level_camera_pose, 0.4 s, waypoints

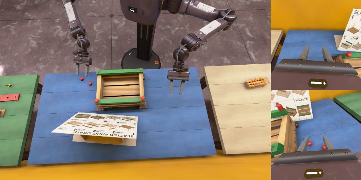R -381 872 446, -15 55 -82, -98 0 18, 52. L 225 750 267, -6 57 -82, -100 0 8, 46. Base. Camera 975, -1 94 35, 100 1 0
R405718362485555418402500518052 L556688317494557418400500508046 B500500500

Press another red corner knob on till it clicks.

R397730368476556421404500529052
